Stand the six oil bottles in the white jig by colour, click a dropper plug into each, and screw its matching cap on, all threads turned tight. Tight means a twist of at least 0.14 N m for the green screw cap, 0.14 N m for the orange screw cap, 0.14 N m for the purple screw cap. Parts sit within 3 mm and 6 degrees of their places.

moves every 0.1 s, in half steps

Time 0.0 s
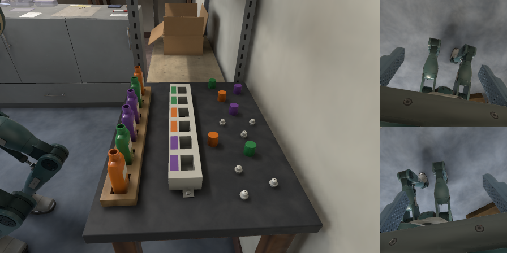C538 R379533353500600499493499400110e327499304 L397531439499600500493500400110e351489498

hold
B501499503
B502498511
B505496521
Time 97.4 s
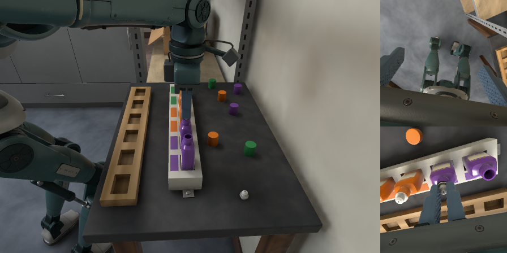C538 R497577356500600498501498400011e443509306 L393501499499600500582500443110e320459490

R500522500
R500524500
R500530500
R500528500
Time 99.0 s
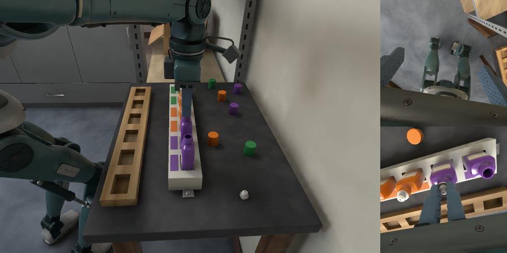C538 R497576356500600499501499400011e443509306 L393501499499600500582500443110e319459490

R500516500
R500508500500500500513
hold
hold
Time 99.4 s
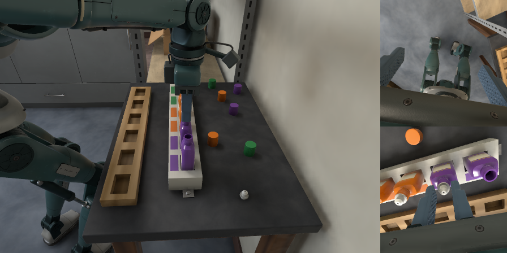C538 R497578356500600499501499400024e443509306 L393501499499600500582500443110e319459490

hold
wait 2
R502472498500500500509
R507448493
R525456474e496500499
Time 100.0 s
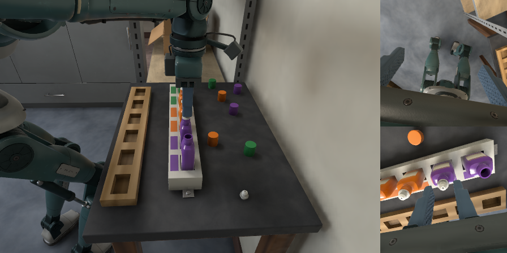C538 R498572355500600499501499400033e443508306 L393501499499600500582500443110e319459490

R546482455e506508501
R557512445
R556540443
R554552442
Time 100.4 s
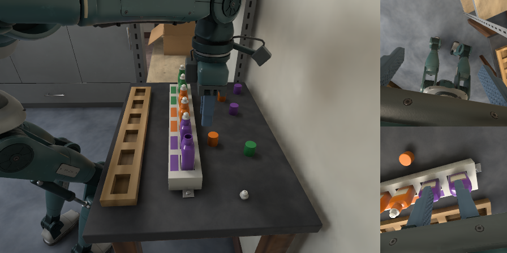C538 R509573344499600499501499400033e445510307 L393501499499600500582500443110e319459490

R554554444
R554554444e532522512
R553554446500502498500
R553554446
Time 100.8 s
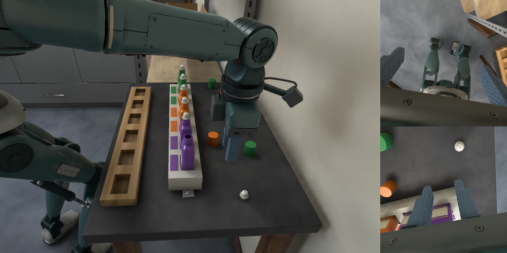C538 R521585332499600499500499400033e452514309 L393501499499600500582500443110e319459490

R549552450
R535550463
R519542481
R507522493
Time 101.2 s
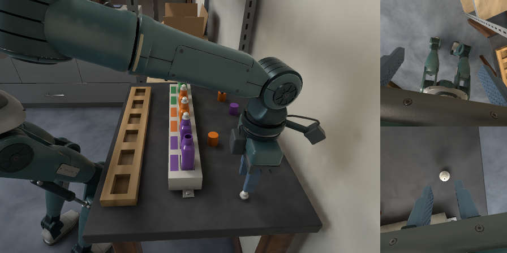C538 R528596324499600500500500400033e459517313 L393501499499600500582500443110e319459490

R502506498
hold
hold
R500518500
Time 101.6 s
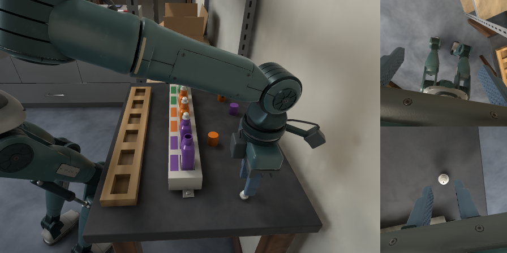C538 R529597323499600499500499400033e459517313 L393501499499600500582500443110e319459490

R500534500
R500534500
R500526500500500500487
R500516500
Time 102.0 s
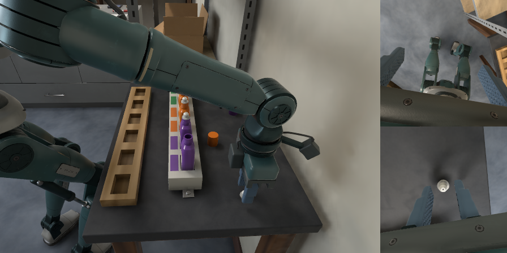C538 R528603323499600499500499400029e461518315 L393501499499600500582500443110e320459490

R500510500e504508501
Re500510498
hold
R500500500
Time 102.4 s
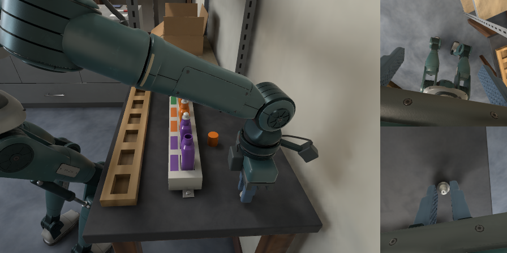C538 R528605323499600499500499400020e461520314 L393501499499600500582500443110e320459490

R500500500500500500487
hold
hold
hold
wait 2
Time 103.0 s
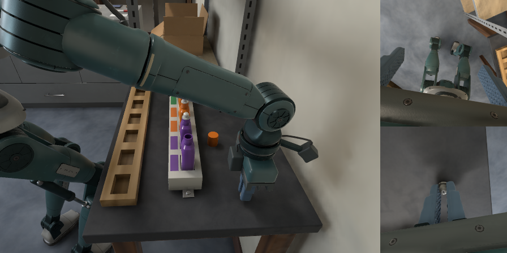C538 R528605323499600499500499400011e461520314 L393501499499600500582500443110e319459490

R498472500
R494440503
R483420509
R472414516
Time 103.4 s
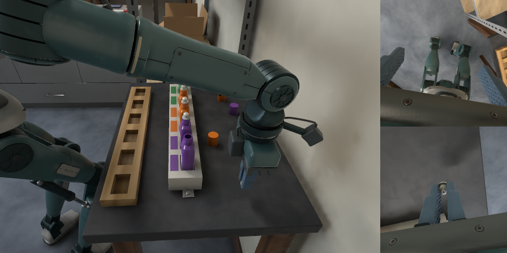C538 R528596324499600499500499400011e457516312 L393501499499600500582500443110e319459490

R459416522e454480476
R447424528
R436434534
R429442539
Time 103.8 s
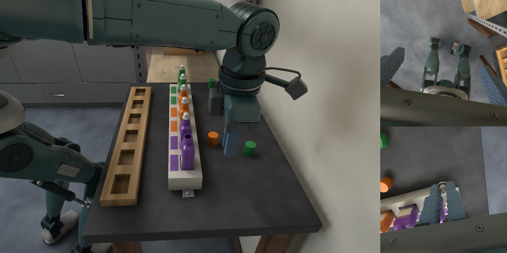C538 R518578329500600499500499400011e446511307 L393501499499600500582500443110e320459490

R425450539
R423458540e447490485
R440482531
R461506522
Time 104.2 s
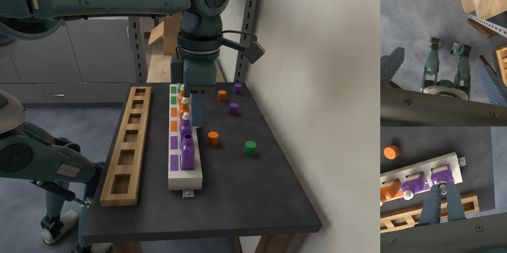C538 R501568338500600498500498400011e435508304 L393501499499600500582500443110e320459490

R482512513
R495506505
hold
hold
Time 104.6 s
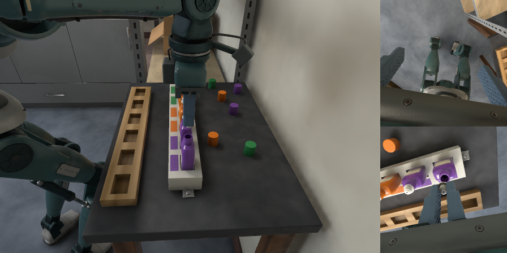C538 R498569339499600499500499400011e433508303 L393501499499600500582500443110e320459490

R500520498
R499538496
R500534498
R500524500
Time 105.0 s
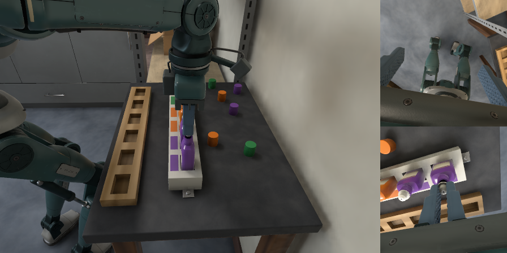C538 R498575339499600499500499400011e434509303 L393501499499600500582500443110e319459490

R500522500
R500524500
R500524500
R500528500
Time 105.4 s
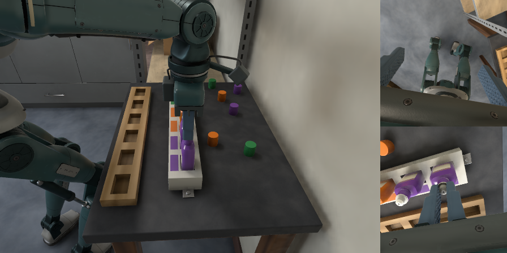C538 R498578339500600499500499400011e434509303 L392501500500600499582500443110e319459490

R500528500
R500526500
R500514500e502508500
R500498500e500506500
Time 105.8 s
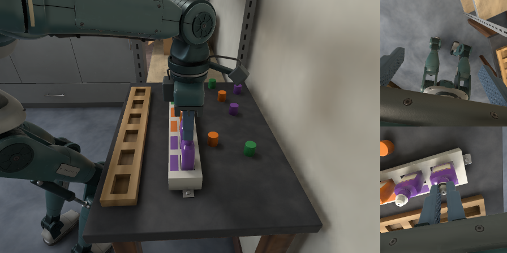C538 R498578339500600499500499400011e434509303 L392502500500600499582500443110e319459490

R500484500
R500474500
R500480500
hold
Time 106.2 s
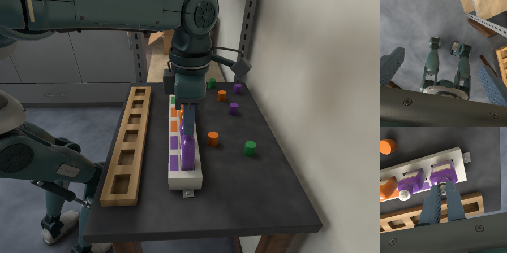C538 R498574339499600499500499400011e434509303 L393501499499600499582500443110e320459490

R500498500
hold
hold
hold
hold
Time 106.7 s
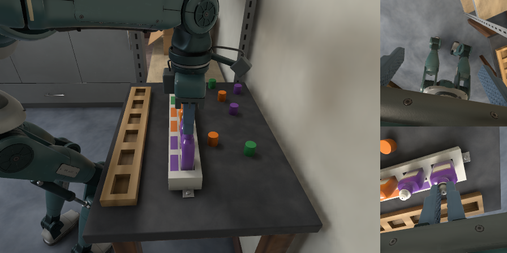C538 R498574339499600499500499400011e434508303 L393501499499600500582500443110e320459490

R500512500
R500522500
R500520500
R500510500500500500513
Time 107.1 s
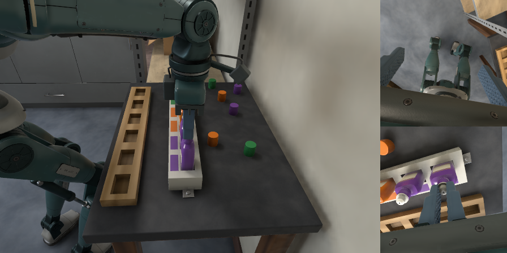C538 R498577339499600499500499400011e434509303 L393501499499600500582500443110e320459490

hold
hold
hold
hold
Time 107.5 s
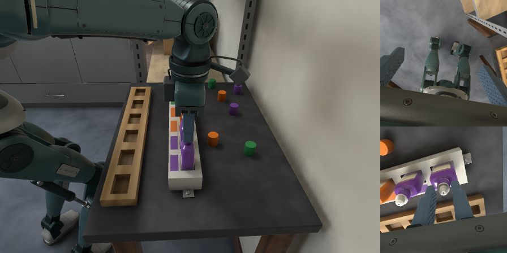C538 R498578339499600499500499400024e434509304 L393501499499600500582500443110e320459490

hold
hold
R500470500500500500527
R505442505e498492500
R519446532500498500500e525496506
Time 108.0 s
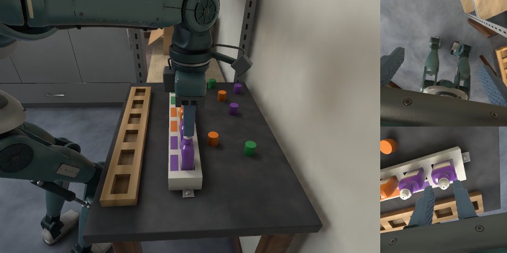C538 R499571339499600499500499400033e434508304 L393501499499600500582500443110e320459490

R533470560e557500516
R543502577500498500500e576506525
R546526582500498500500e586510534
R546536582500498500500e584514538
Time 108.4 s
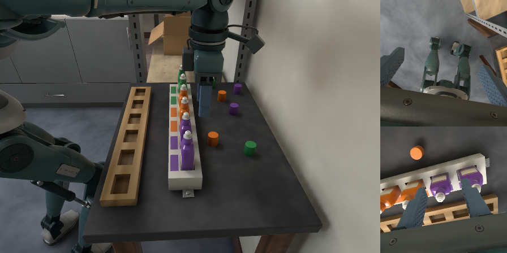C538 R507570354499600499502499400051e449509309 L393502499499600500582500443110e320459490

R547538584500496500500e583522542
R547538584
R549538584500498498500
R547538584500498498500
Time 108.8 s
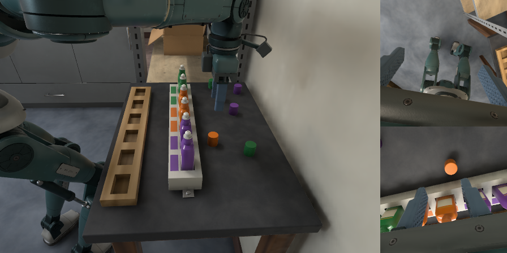C538 R516578371499600499504499400051e467514320 L393501499499600500582500443110e319459490

R546536582
R546536582502496500500
R547536584
R547536584500498498500
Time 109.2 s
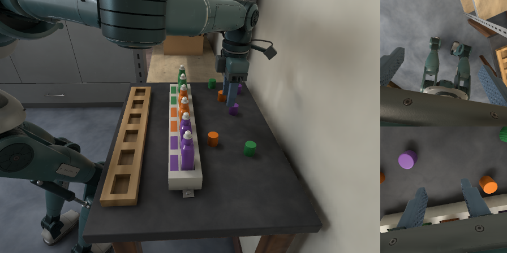C538 R528587391499600499506499400051e481520335 L393501499499600500582500443110e319459490

R544538579500498498500
R533540558
R519538532500498498500
R508524511
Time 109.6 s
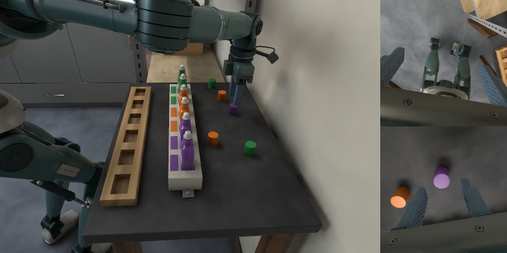C538 R535596404499600498507498400051e488526349 L393501499499600500582500443110e319459490

hold
R500500500
hold
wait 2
R500518498
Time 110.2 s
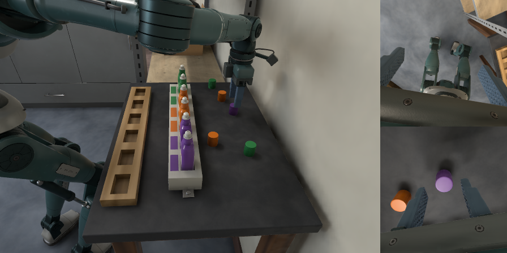C538 R535597405500600498507498400051e488527349 L393501499499600500582500443110e319459490

R502538498
R502542500
R500532500500500500485
R498520500
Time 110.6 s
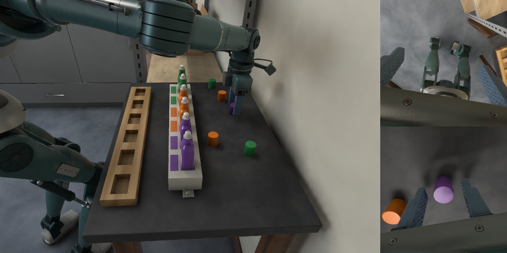C538 R536604404500600498507498400048e489529351 L393501499499600500582500443110e319459490

R500510500
hold
hold
R500500500500500500483
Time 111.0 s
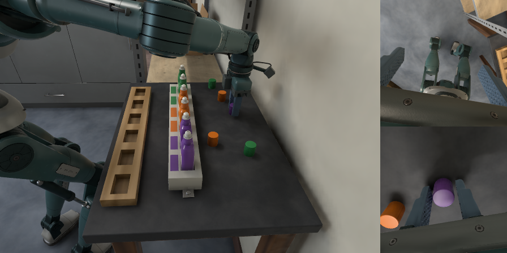C538 R535606404500600498508498400036e489529351 L393501499499600500582500443110e319459490

hold
hold
hold
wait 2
R500468498500498500500
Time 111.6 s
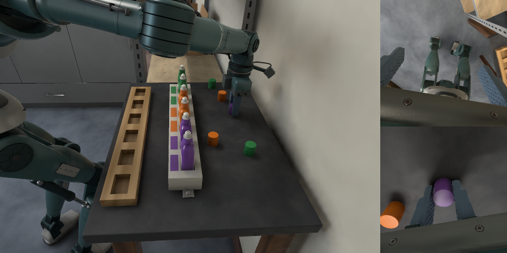C538 R535606404500600498508498400027e489529351 L393501499499600500582500443110e319459490

R495436495500496500500
R487416480500494500500
R478414463500492502500
R470420444500492502500
